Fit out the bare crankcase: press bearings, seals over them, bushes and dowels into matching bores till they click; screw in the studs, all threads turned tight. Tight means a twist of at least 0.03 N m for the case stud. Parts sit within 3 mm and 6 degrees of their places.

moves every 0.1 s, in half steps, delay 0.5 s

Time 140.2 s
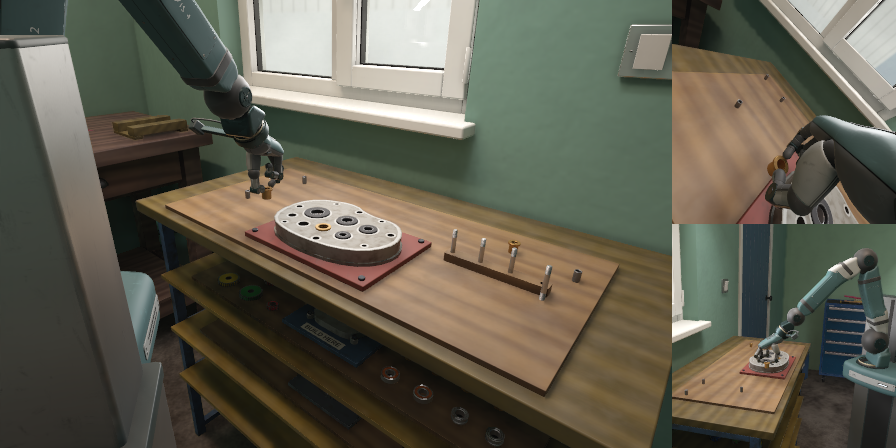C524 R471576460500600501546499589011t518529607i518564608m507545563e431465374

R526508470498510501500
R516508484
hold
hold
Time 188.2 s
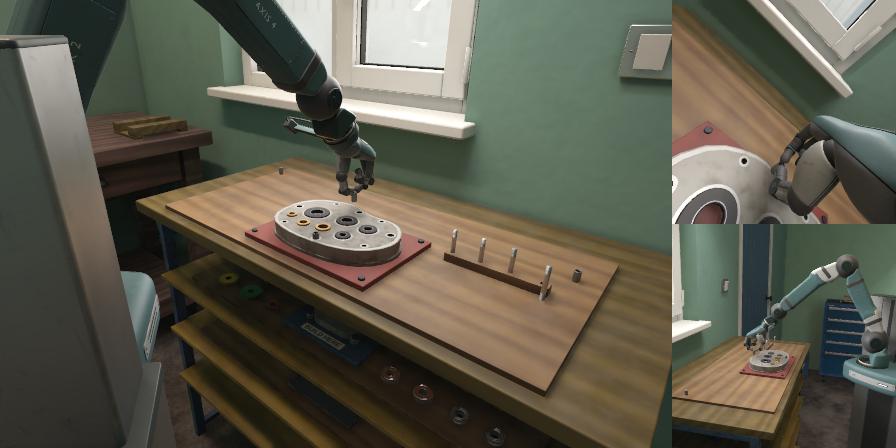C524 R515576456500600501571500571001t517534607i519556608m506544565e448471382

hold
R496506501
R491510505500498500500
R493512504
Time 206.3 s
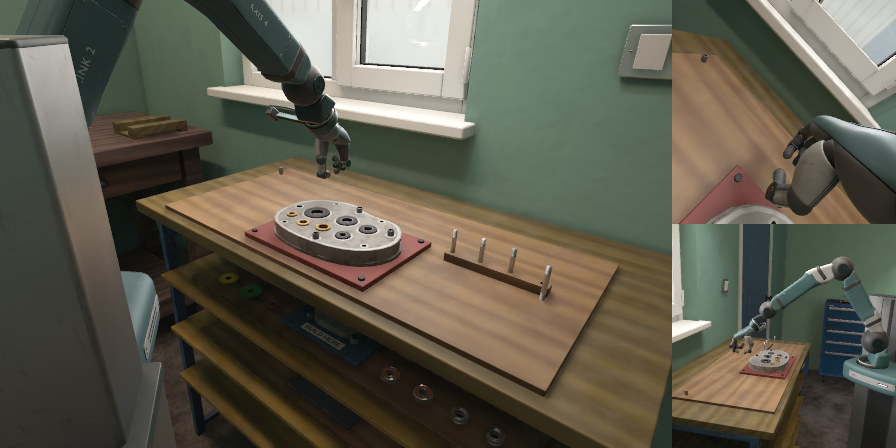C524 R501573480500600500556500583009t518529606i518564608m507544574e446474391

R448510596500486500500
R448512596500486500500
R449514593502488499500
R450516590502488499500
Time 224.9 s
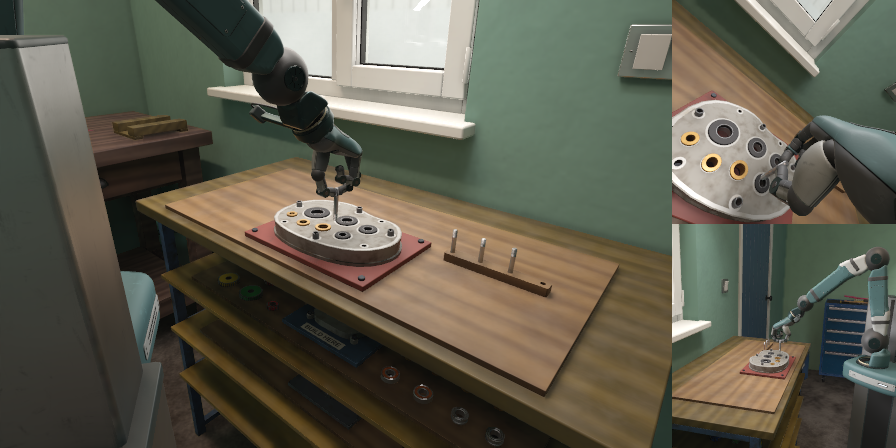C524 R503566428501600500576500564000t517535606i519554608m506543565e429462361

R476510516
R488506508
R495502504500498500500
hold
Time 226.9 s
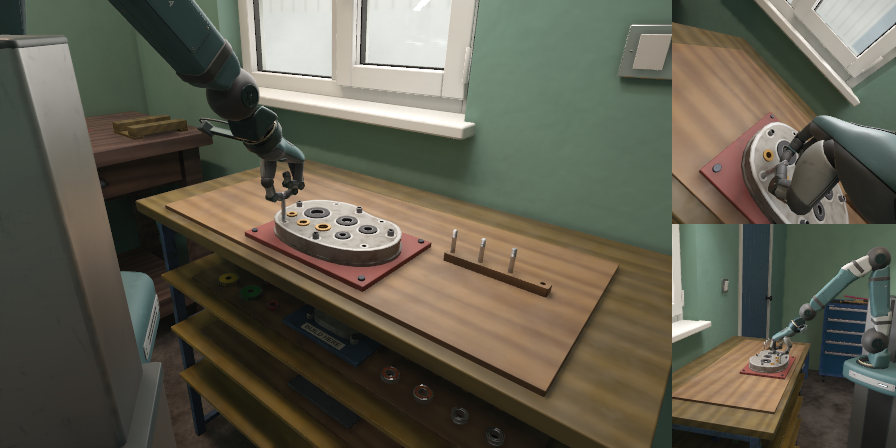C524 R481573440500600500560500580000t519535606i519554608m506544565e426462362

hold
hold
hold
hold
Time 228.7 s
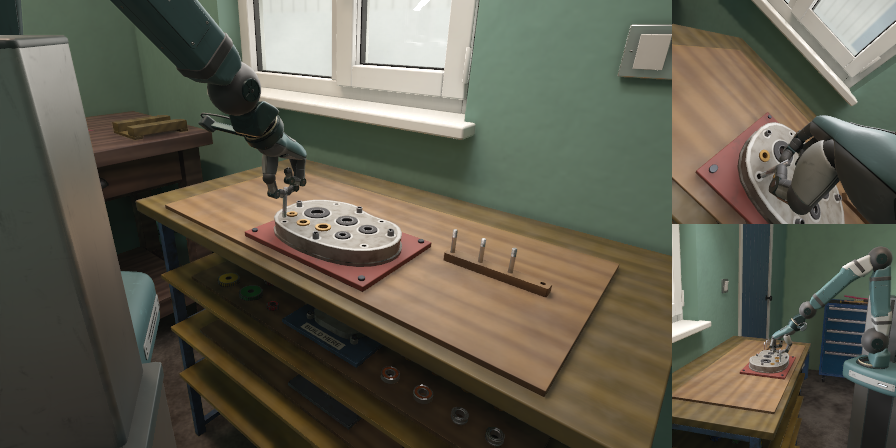C524 R482571440500600500561500579000t518536606i519554608m506544565e426462361

R498510501
R498510501
R500508500
R499506498
R497504497
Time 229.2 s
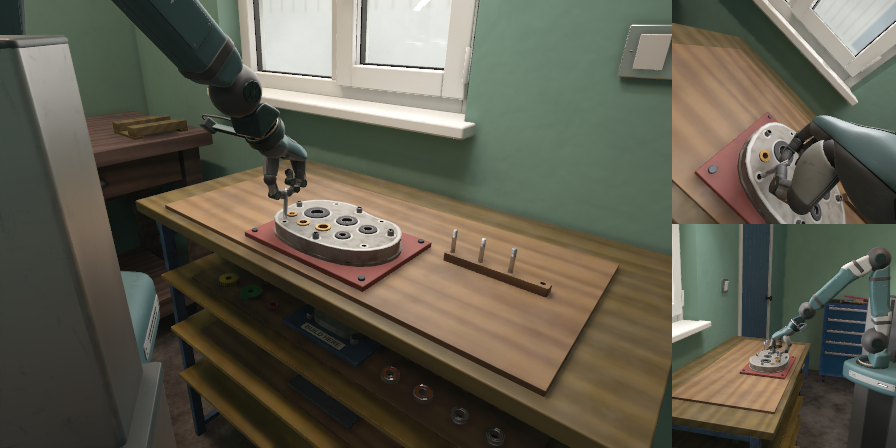C524 R482572440500600500561500579000t518536606i519554608m506544565e426462362

hold
R496502499
R496504499500498500500
R496506499
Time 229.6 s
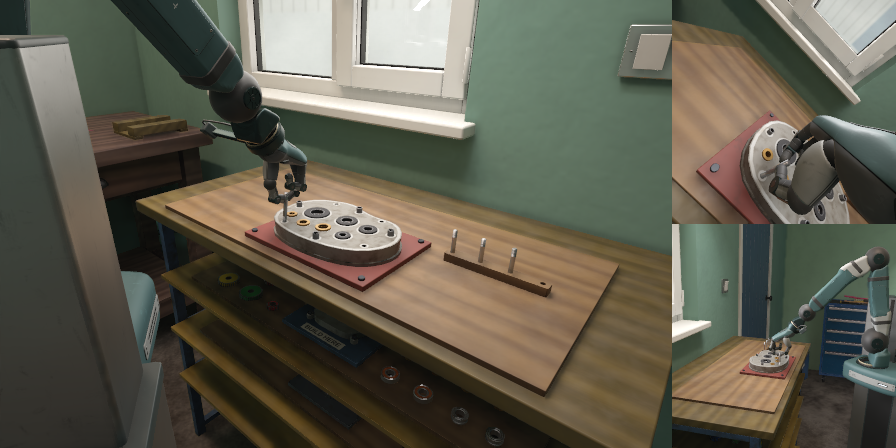C524 R482574440500600500561500579000t518536606i519554608m506544565e427463363

R498506501
R500504500
R500504500
hold
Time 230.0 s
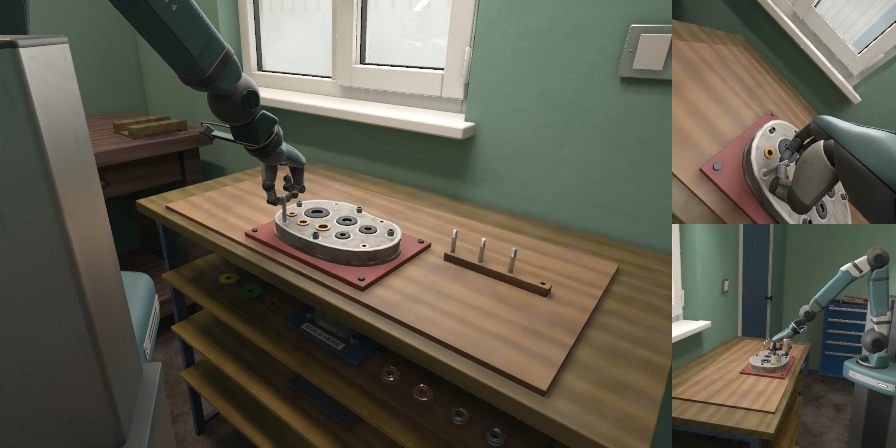C524 R481575440500600500561500579000t518535607i519554608m506544565e427462363

hold
R500500500
hold
hold
hold
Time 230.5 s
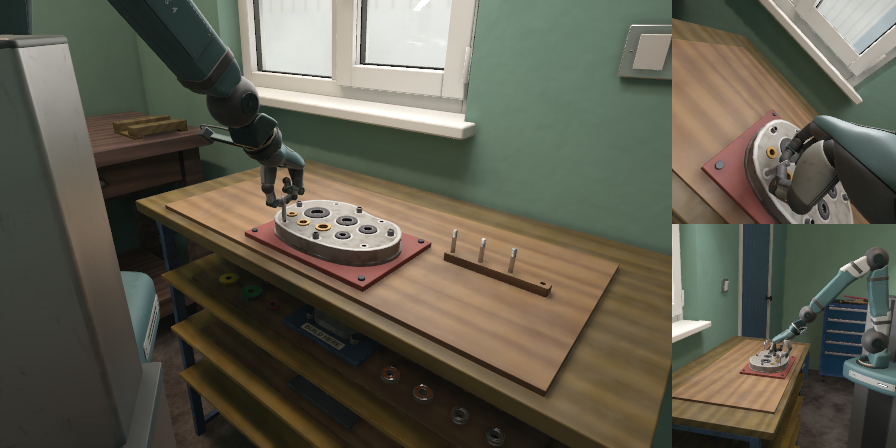C524 R481575440500600500560500580000t518535607i519554608m506544565e428463364

Rt500503499
Rt500501499i500499499
Rt500499500i500501500
Rt500497500i500503500
Rt500495502i499505500
Rt500496500
Rt500499500i499505500m500500502
Rt500501499m500499505
Rm500500506
R505500496500502500500m500500506
R511502490500504500500m500500505
R522504497500506500500
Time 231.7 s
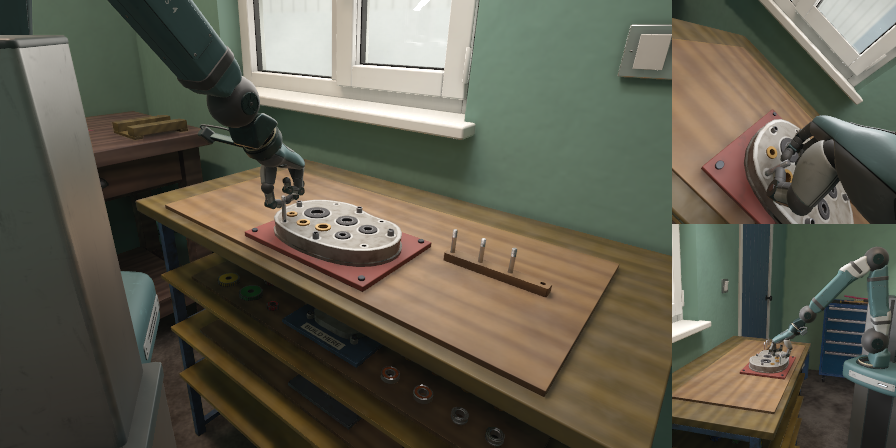C524 R481576440500600500560500580005t518531608i518558608m506544565e428463364

R534504512500506500500
R534504527500502500500m500500501
R527502537500498500500
R510500528
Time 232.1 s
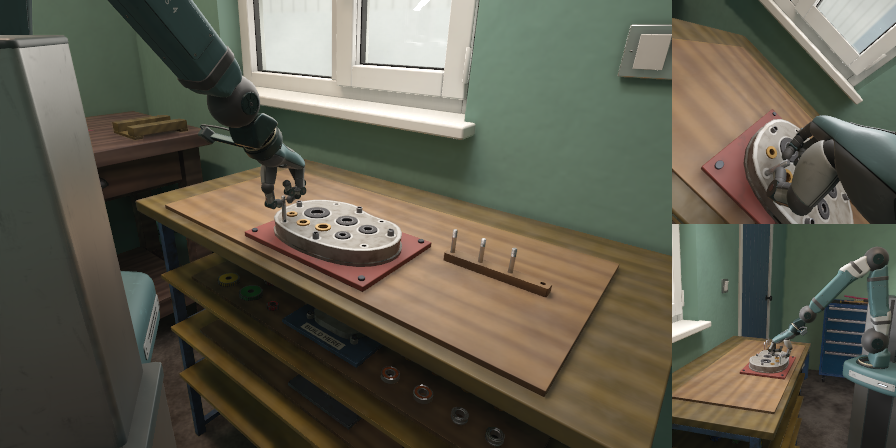C524 R481576440500600500561500579006t518532607i518562608m506544570e428463364

R491498509500496500500
R480498490t500501500
R478500478
R478500473
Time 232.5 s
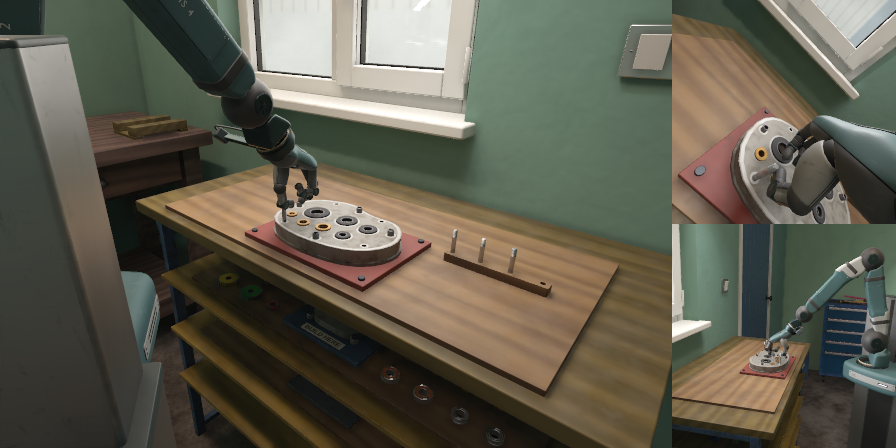C524 R487576442500600500563500577006t518532607i518562608m506543574e431463367

R478500472
R496498482500502500500t503498501
R520500497500506500500t504497501
R534500520500504500500t504498500
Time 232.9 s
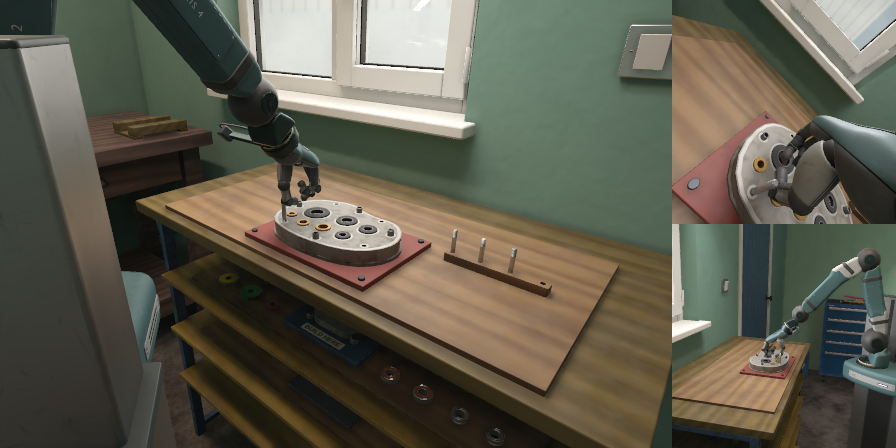C524 R487576445500600500562501579005t516532606i518562608m506543574e432464369

R530500534500500500500
R511500526500496500500t500500499
R491500509t498501500
R480500492
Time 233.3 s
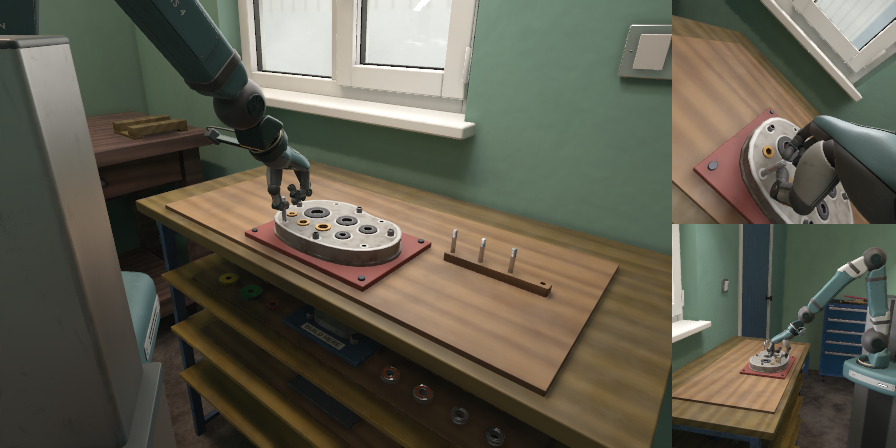C524 R483576440500600500562500578005t516533607i518562608m506543574e429463365

R478500478t501501500
R477500470
R479500469
R498500482499502498500t505498501
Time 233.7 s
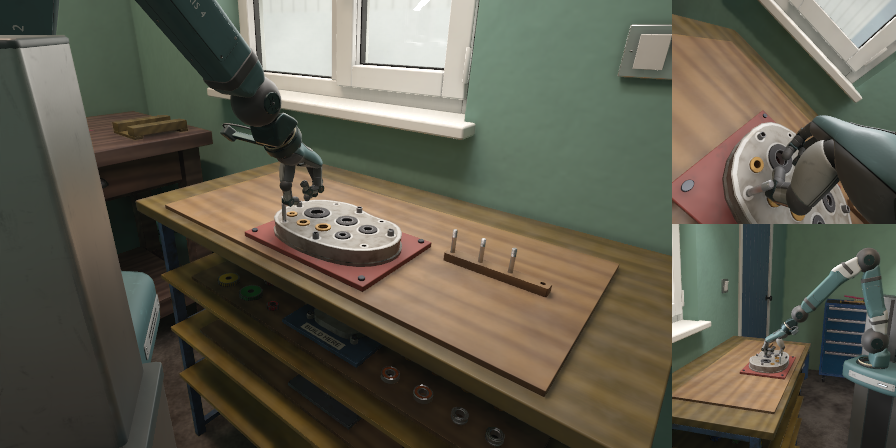C524 R488576445500600500562501578006t519531607i518562608m506543574e433464370

R523500499499504498500t506497501
R534500520
R528500533500500500500
R508500525500498500500t499500500
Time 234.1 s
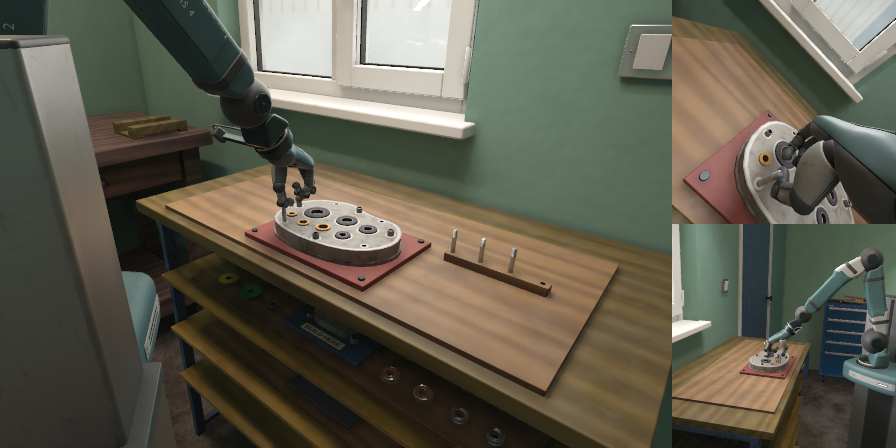C524 R484576442500600500562500579003t514534606i518562608m506543574e430463367

R492498509500498500500t498501500
R482500491500498500500
R478500478
R477500470
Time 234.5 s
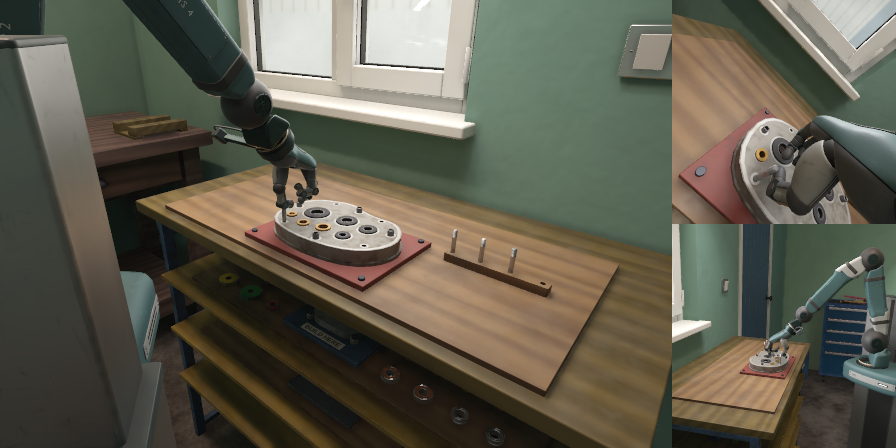C524 R487576442500600500563500578006t519532607i518562608m506543574e431463368

R479500469
R498500482500502500500t504497500
R520500497500506500500t505497500
R534500518500504500500
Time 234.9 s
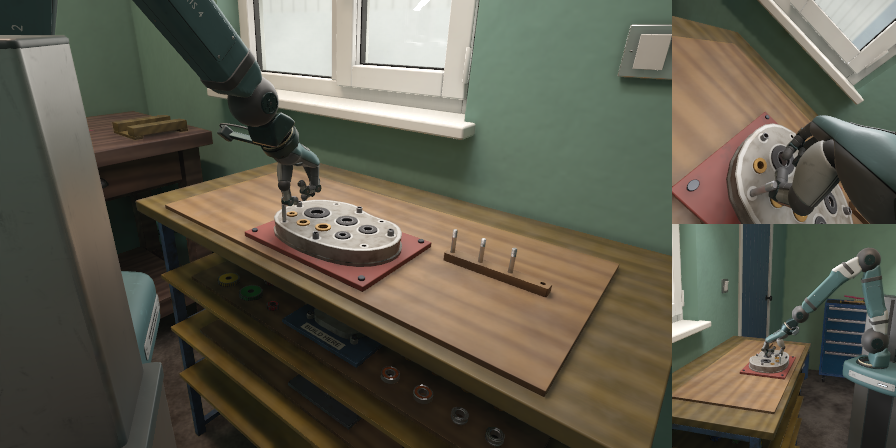C524 R487576445500600500562500579004t516533606i518562608m506543574e432464369

R530500534500500500500t503500500
R511500526500496500500t500501500
R490500508t499501500
R480498490t499501500
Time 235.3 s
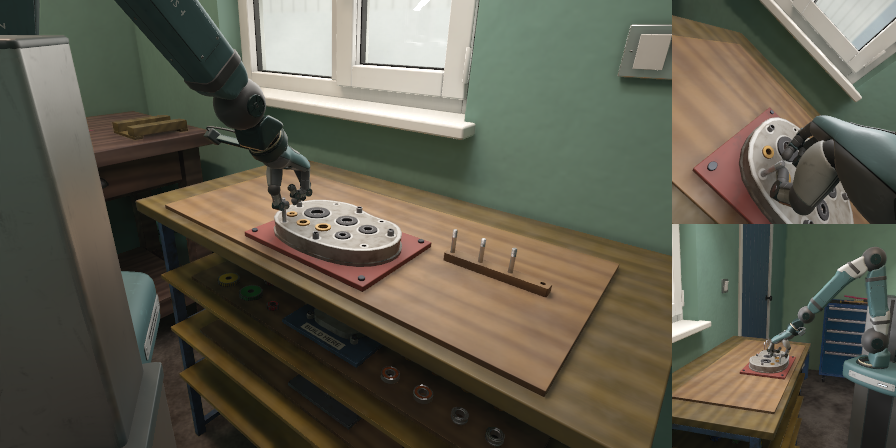C524 R484576440500600500562500578005t516533607i518562608m506543574e429463365

R478500480
R478500472
R478500467t503499501
R497500480t504498501
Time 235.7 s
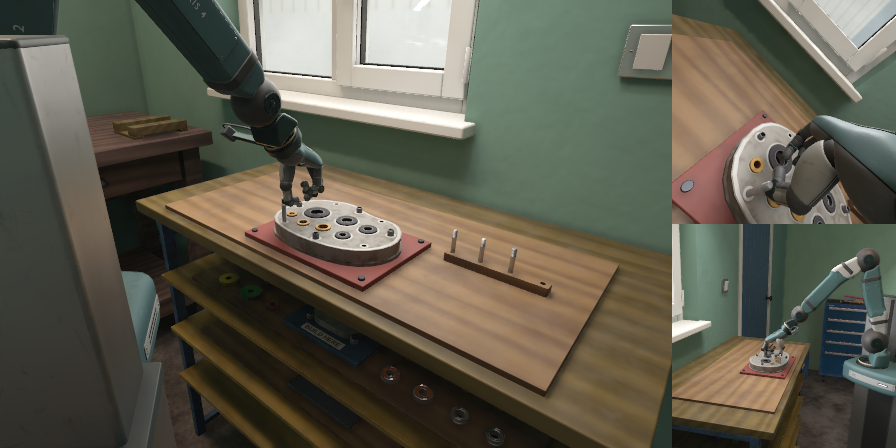C524 R489577445500600500562500578006t519531606i518562608m506543574e433464370

R523500499499504498500t505497501
R534500520t504499500
R528500533500500500500
R508500525500498500500t499500500
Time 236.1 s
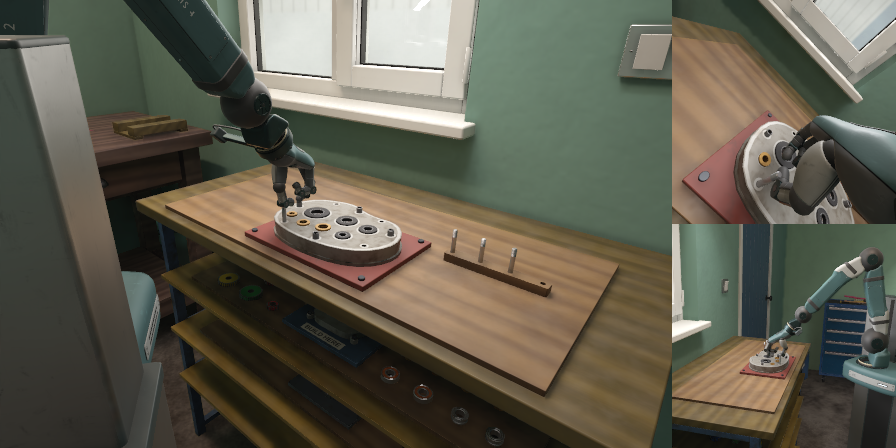C524 R484576442500600500562500579003t514534606i518562608m506543574e430463367

R492500509500498500500
R482500491500498500500t499501500
R478500478
R477500470t502500500
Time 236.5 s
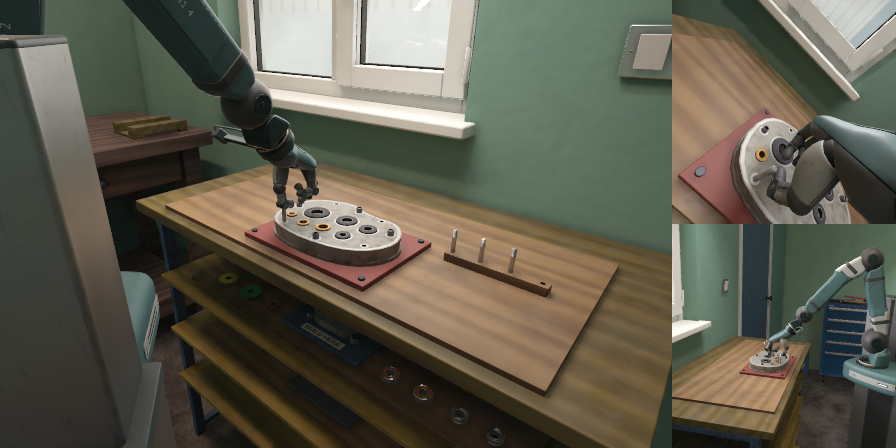C524 R487576442500600500563500578006t519532607i518562608m506543574e431463368

R479500469t503499500
R498500482500502500500t504498500
R523500499500506500500t505497501
R534500518500504500500
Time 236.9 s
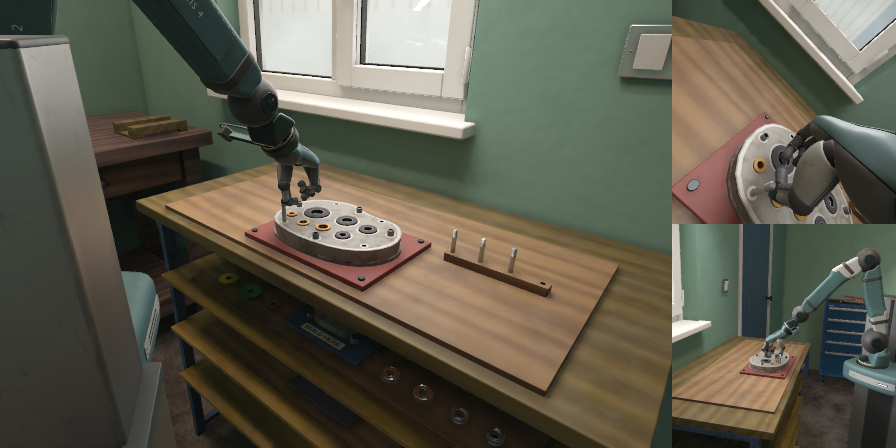C524 R487576445500600500562500579005t516532606i518562608m506543574e432464369

R528500533500500500500t502499500
R511498526500496500500t499500500
R492500509t498501500
R482500491
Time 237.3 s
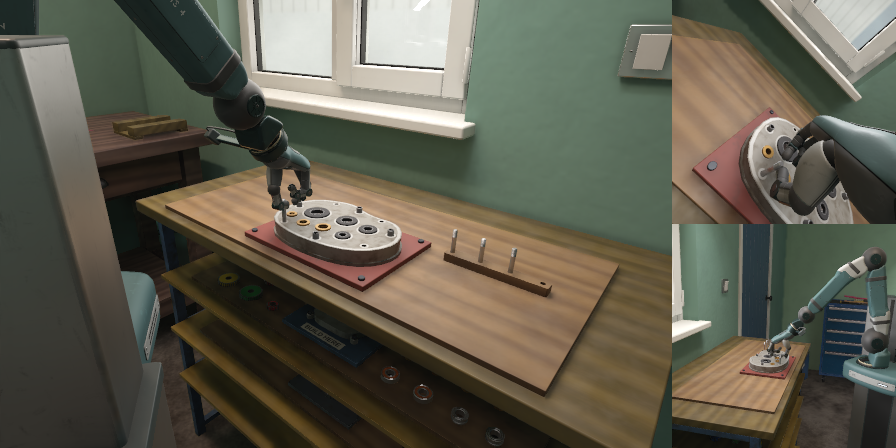C524 R484576440500600500562500578004t516533606i518562608m506543574e429463365

R478500478
R475500470t501500500
R475500468t502499500
R478498480500498500500t503497501
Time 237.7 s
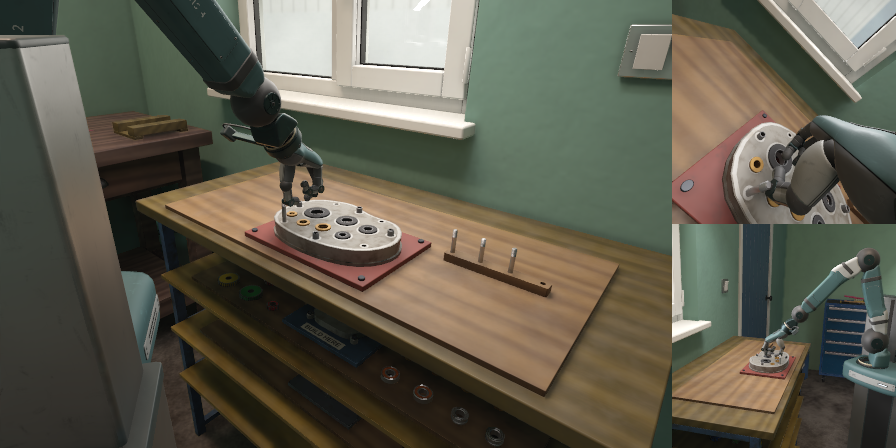C524 R489576445500600500563500578006t519531607i518562608m506543574e433464370

R482498491
R489498499500498500500t505496501
Rt502499500
Rt499500500
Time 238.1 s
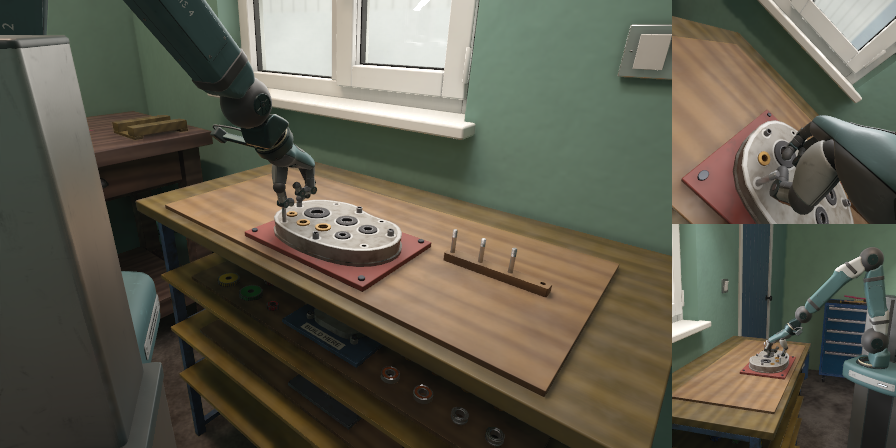C524 R485576442500600500562500578003t516535606i518562608m506543574e430463366

hold
Rt499504500i501496500
Rt500505500i501495500
Ri500495500
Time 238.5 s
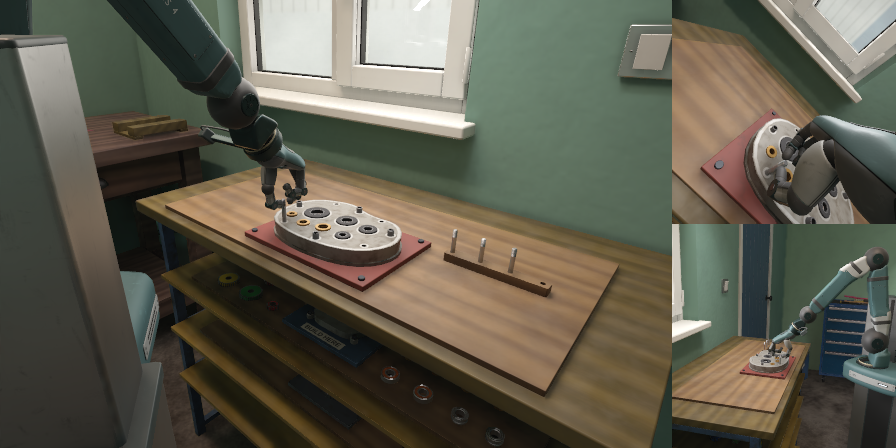C524 R481576440500600500561500579005t518532607i518562608m506543574e428463364

Rt500498500i500495500
Ri500495500
Ri501495500
Rt500502499i500498499
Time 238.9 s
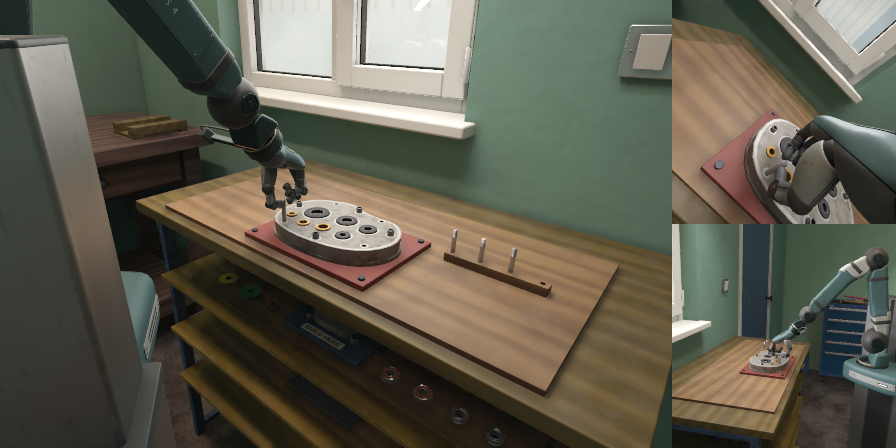C524 R481576440500600500561500579003t518533607i518560608m506543574e428463364

Rt500506498i501496497m500500498
Rt501509496i501494495m500500497
hold
Rt501508496i502492495m500500497
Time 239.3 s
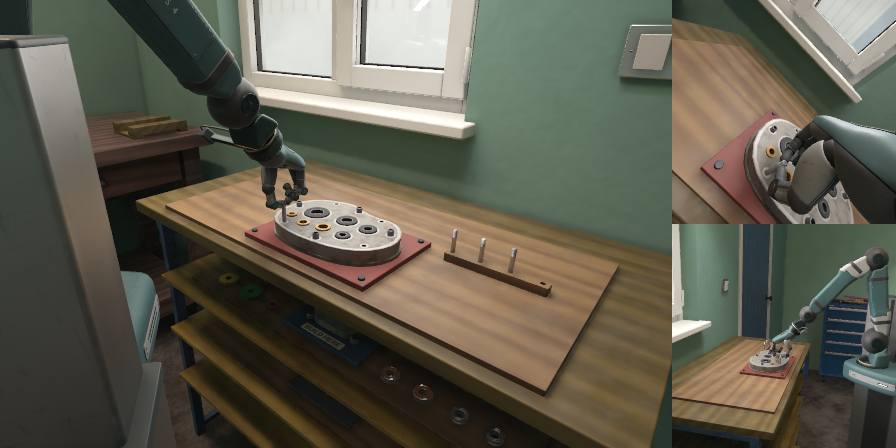C524 R481576440500600500561500579001t518533607i519554608m506543574e428463364

Rm500500497
Rm500500497
Rm500500497
Rm500500497
hold
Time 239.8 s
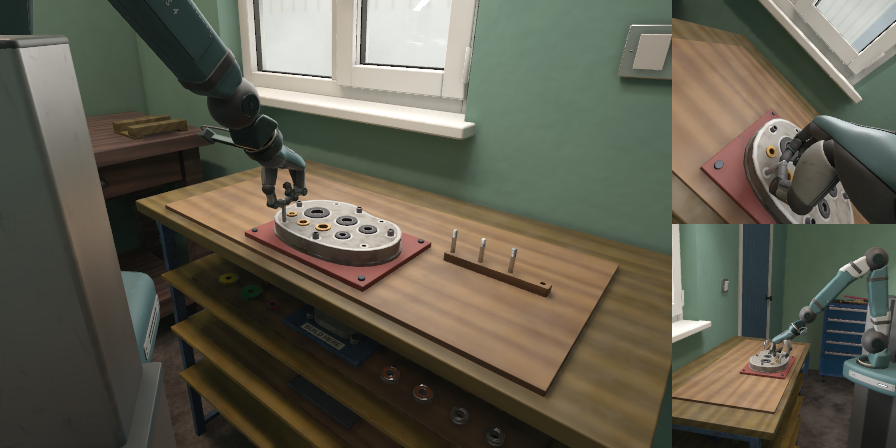C524 R481576440500600500561500579000t518535606i519553608m507544571e428463364

Rm500500497
hold
hold
Rm500501498
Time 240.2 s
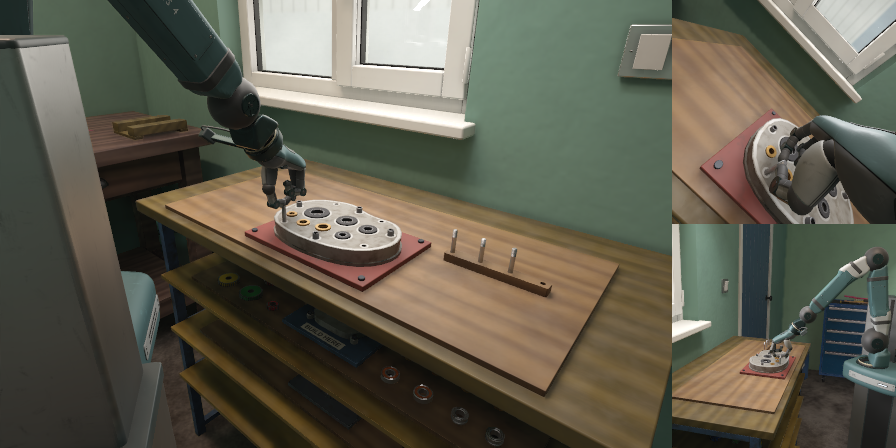C524 R481576440500600500561500579000t518536606i522553608m507544568e428463364

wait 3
Rt501506497i499494497m500500501
Rt500499499i501503499m500500502
Rt499498500i502505500m500500503
Rt497498500i503504500m500500503
Rt496500500i504501501m500500503
Rt495501500i504499500
R500500500i503498500m500500502
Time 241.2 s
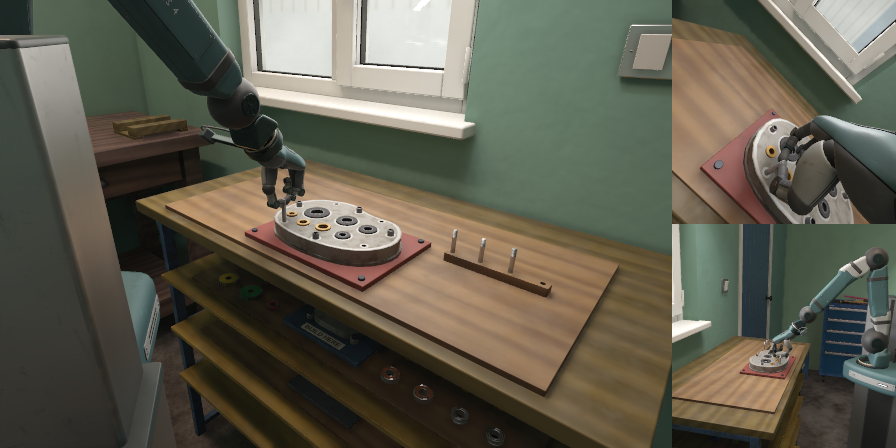C524 R481576440500600501561500579000t517536606i522553608m507545563e428463364

Rt499503499i500496499
Rt503507498i496492497
Rt506511497i494489496m500500501
Rt507508498i495491496
